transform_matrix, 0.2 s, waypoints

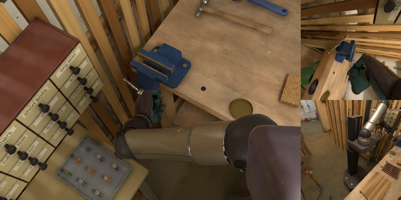R 148 548 170, 66 -37 -66, 46 89 -4, 0, tips 21 44 80, 17 48 124, 6 44 75, -10 40 67, -22 39 60. Camera -142 266 1098, 28 32 -91, 55 -82 -12
matrix: -0.600 0.455 0.658 0.148 0.271 0.889 -0.368 0.548 -0.753 -0.043 -0.657 0.170; gripper: 0.000; thumb: 0.021 0.044 0.080; index: 0.017 0.048 0.124; middle: 0.006 0.044 0.075; ring: -0.010 0.040 0.067; little: -0.022 0.039 0.060

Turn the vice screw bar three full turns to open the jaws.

matrix: -0.556 0.247 0.794 0.145 -0.001 0.955 -0.297 0.570 -0.831 -0.166 -0.530 0.150; thumb: 0.021 0.045 0.080; index: 0.017 0.048 0.125; middle: 0.006 0.043 0.076; ring: -0.010 0.040 0.066
